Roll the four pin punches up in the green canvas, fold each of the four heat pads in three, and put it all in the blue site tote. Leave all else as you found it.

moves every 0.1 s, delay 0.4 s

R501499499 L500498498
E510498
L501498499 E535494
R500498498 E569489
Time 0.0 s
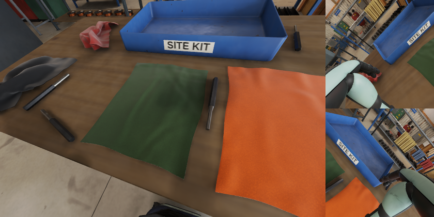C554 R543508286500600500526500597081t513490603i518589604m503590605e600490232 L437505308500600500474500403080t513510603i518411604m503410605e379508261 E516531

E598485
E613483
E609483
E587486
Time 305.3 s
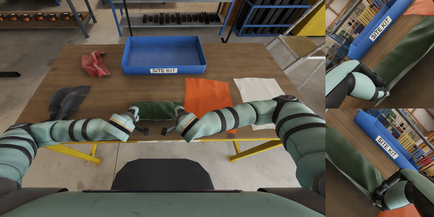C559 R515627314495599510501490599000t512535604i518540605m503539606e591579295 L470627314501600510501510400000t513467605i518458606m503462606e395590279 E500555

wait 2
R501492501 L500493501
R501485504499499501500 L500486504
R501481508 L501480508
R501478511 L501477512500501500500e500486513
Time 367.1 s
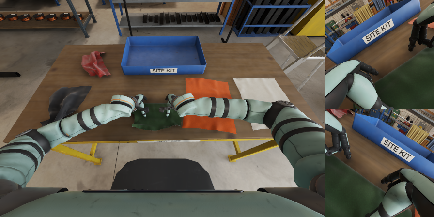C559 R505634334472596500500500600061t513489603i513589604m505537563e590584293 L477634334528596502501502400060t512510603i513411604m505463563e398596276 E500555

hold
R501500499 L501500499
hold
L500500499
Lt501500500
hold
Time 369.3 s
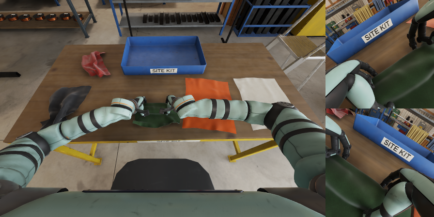C559 R505634332472596500500500600033t513508606i513570600m505537560e590584293 L477635331528596502501502400035t513493598i513427599m505463559e398597274 E500555

Rt501514499i502486497m500500498 L501501498t501490499i501513498
Rm500500498 Lt501492500i501511499m500500498
Rm500500498 Lt501493499i501510499m500499498
Lt501494499i500508499
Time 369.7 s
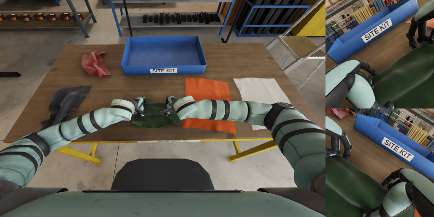C559 R504634331472596500499500600033t513508606i513570598m505537556e590585292 L477635331527596502501502400035t512492597i513426599m505463556e398597274 E500555

Rm500501498 Lt501495500i500507500
Lt501496500i500506500
Lt501492500i501511499
R499501497 L501501498t501486498i501517497m500500501
Lt501485498
R499502497 L501501497i502517497m501500500
R499501497 Lm500500499
hold
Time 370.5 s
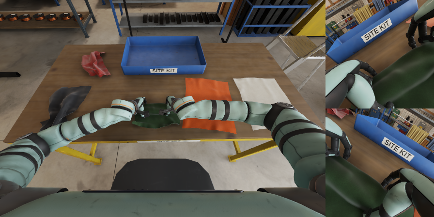C559 R504634331472596500500500600033t513508606i513570598m505538552e590585292 L477635331527596502501502400036t512493596i513426598m505462553e398597273 E500555

hold
R499500498 L502500498
hold
hold
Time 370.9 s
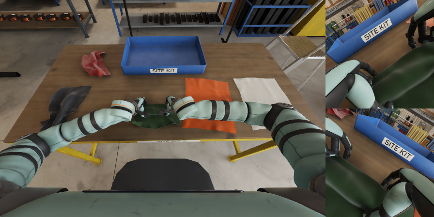C559 R504634330472596500500500600033t513508606i513569598m505538552e590585292 L477635330527596503501502400035t512492596i513427597m506462553e398597273 E500555

Lt502486498
hold
hold
hold
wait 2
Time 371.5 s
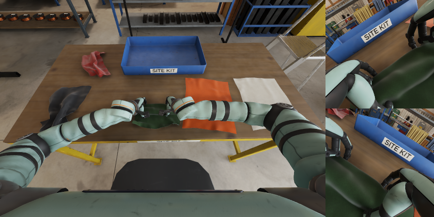C559 R504634330472596500500499600033t513508606i513569598m505538552e590585292 L478635330527596503501502400034t512491596i513427597m505462553e398597273 E500555

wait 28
R500500498501500500500t501517498i501486497 L501500498501501500500t502485498i502519496
R500499498502500500500t502520497i502484496 Lt502483497i502520495
R499499498503501500500 L501499498502500500500
R500499498503501500500 L501499498504500500500
R500499498503500501500 L501500498504500500500
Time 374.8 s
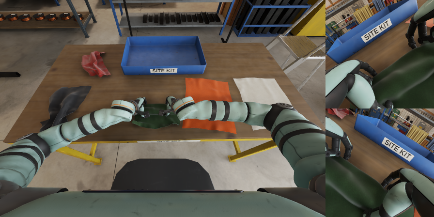C559 R504634330472596501500499600033t513508606i513569598m505538552e590585292 L478635330527596503501503400034t512491595i513427597m505462553e398597273 E500555

R500500498503500501500i501489497 L500501498504500500500t501485496
R500500499504500500500t501510495i502488490 L500501499504500500500i501515496
R500499499504500500500t501509487i502490490 L501501500503500501500
R500498499503500500500t500507482i501493493 L501500499503500501500t500486496i501514495
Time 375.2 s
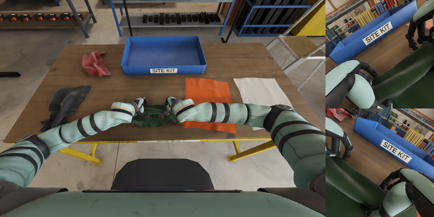C559 R504633330472596505500495600020t513517605i514562596m505538552e590586292 L478634330527596508500508400029t512489595i514431596m505462553e398598272 E500555

R500498499503500500500t500505485i500498499 L500500499504500500500t500487496i502513495
R500497498504500501500t501511490i502485500 L500500499504500500500t501485493i503513492
R501498498504500501500t501510496i501489503 L500499498504500500500t501485493i502512493
R501498498504500500500i501490502 L500497498504500500500t502486494
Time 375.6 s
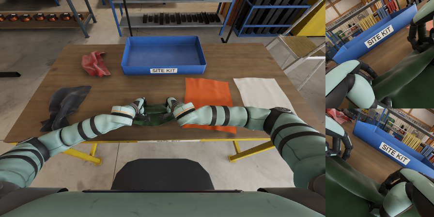C559 R504634330472595510500489599006t514525599i516550587m505538552e590588290 L478634330527595513500514401024t514486593i513436594m505462553e398599271 E500555

R501499498504500500500t502514494i501493500 L500497498504500500500t502486494i502511495
R500499498503500500500t502516492i501493497 L500497499504500500500t502485493i502512494
R500499498503500500500t502518491i502491496 L500497499504500500500t502484492i502513494
R500500498503500501500t502519489i502490494 L500497498504500500500
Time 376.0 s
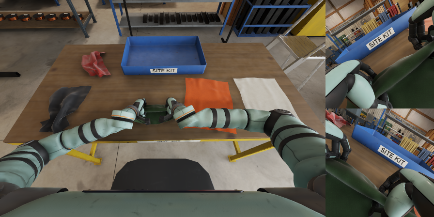C559 R504633330471594516500483599003t514524592i517542588m505538552e591589289 L478634330526594519500520402012t513478591i514444590m505462552e398600268 E500555

R501499498503500501500t502520488i502489493 L500497498503500500500
Rt503521487i503488493 L500497499502500500500i503514494
R500500499502500500500 L500498499502500500500t502484492
Lt502483492
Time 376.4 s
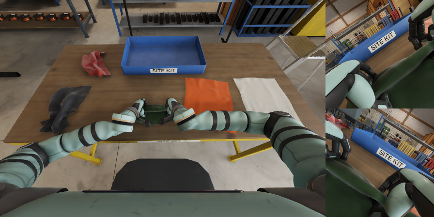C559 R504632329471593521500478598002t514525593i516542589m505538552e591590288 L478634330526593525500526403012t514478591i514444591m505462552e398601266 E500555

L500499499t502483492i501512494
Li501512494
hold
hold
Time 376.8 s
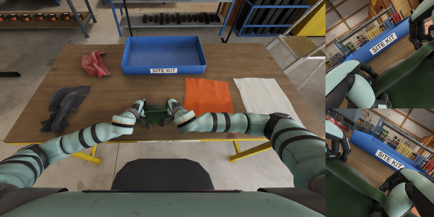C559 R504632329470593524500475597001t514526593i517541589m505538552e591591287 L478634330525592529500530405009t514477591i516447590m505461551e398602266 E500555

Lt503483491
Li503513493
hold
hold
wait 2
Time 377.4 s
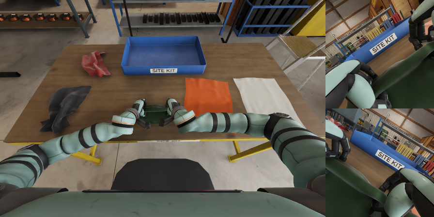C559 R504632330470592524500475597001t514526593i517541589m505538552e591591287 L478633330526592529500530405009t513476591i515447591m505461551e397602266 E500555

R500499500499500500500 L501498499498500499500
R500498500498500499500 L500497499497500499500
R500498500498500499500 L500497500497500499500
R500497499498500499500t502519489i502490494 L501496500497500499500
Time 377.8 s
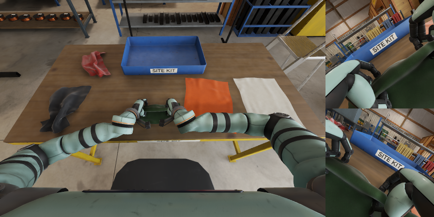C559 R504632330470592524500475597001t514526593i517541589m505538552e591591287 L478633330525592529500530405008t514476591i519448591m505461551e398602266 E500555

R500497499498500500500t501514492i501493497 L501495499497500499500
R500497499498500500500t501512494i501495498e499495504 L500495499498500499500t503482490
R500496499498500499500 L500495499498500500500i498512493
R500496499498500499500 L500495499497500500500t503482490e499496507
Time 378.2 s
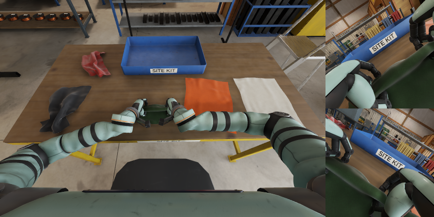C559 R504632329471593521500478597001t514526593i516541589m505538552e591590287 L478633330526593526501526404008t514476592i519448591m505461551e398602266 E500555

R500497499498500500500 L500494499497499499500i499511494e499496507
R500497499498501499500 L500495499497499499500t503482490e500497504
R500496499498501499500 L500495500497500499500t503481489
R500496498498500500500 L500495499498500499500i498512493
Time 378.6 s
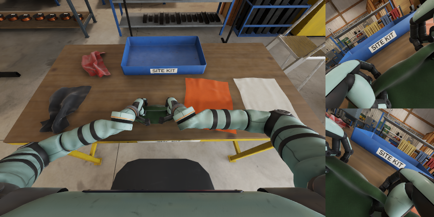C559 R504631329472594518500481598001t514526593i516542590m505538552e590589289 L478632330526594522501523403006t514475592i518451590m505461551e398601267 E500555

Li497511493
Lt503480489
Li498512492
Ri501494497 L500497499
